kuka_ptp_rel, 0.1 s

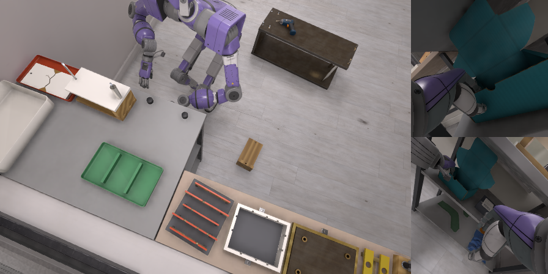R joints 32 53 -35 144 6 -69 40, 380 -153 564, 8 -6 -100, 93 35 5, 60, tips 15 9 125, 21 84 126, 4 84 126, -13 85 122. L joints 52 31 -54 100 -42 -76 94, 546 190 481, 45 22 -87, -77 -39 -50, 14, tips 15 -31 125, 21 -61 125, 4 -61 125, -13 -62 122. Torso joints 175. Base. Camera 843 575 1721, -30 -18 -94, -59 81 3

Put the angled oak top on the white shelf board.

R: GRIP(60.0)
L: PTP_REL {A1 0.20, A2 -1.93, A3 0.84, A4 -1.28, A5 -0.47, A6 -2.43, A7 0.16}
L: GRIP(12.4)
